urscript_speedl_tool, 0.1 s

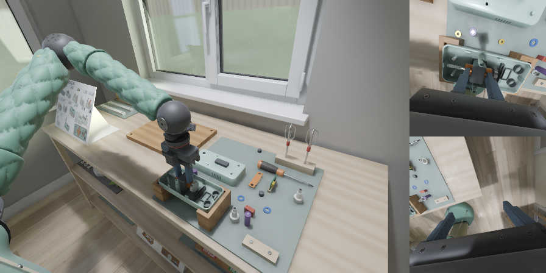R 308 236 126, 0 100 0, 74 0 -67, 110. L -97 441 463, 0 100 0, 80 0 -60, 37. Base. Camera 553, -4 54 84, 100 7 0

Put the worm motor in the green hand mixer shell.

speedl(in_tool([0.000, 0.000, 0.000, 0.00, 0.00, 0.00]), a=5) # right
rq_move(0) # right
speedl(in_tool([0.003, 0.005, -0.059, 0.00, 0.00, 0.00]), a=5) # left
rq_move(170) # left
set_base([0.000, 0.000, 0.00])
